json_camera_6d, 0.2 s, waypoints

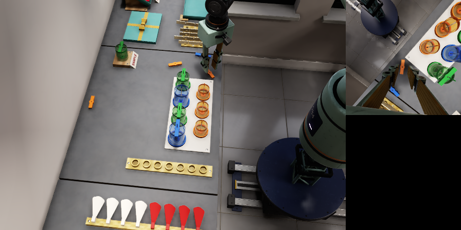R 167 -223 1458, -1 56 83, -89 37 -26, 34. Base. Camera 1979, 0 -55 -84
{"arm": {"position": [0.167, -0.223, 1.458], "rotation": [0.449, 0.743, -0.497, -0.893, 0.369, -0.257], "gripper": 0.034}, "base": [0.000, 0.000, 0.000]}

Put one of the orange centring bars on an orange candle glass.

{"arm": {"position": [0.170, -0.216, 1.471], "rotation": [0.464, 0.740, -0.488, -0.886, 0.387, -0.257], "gripper": 0.034}, "base": [0.000, 0.000, 0.000]}
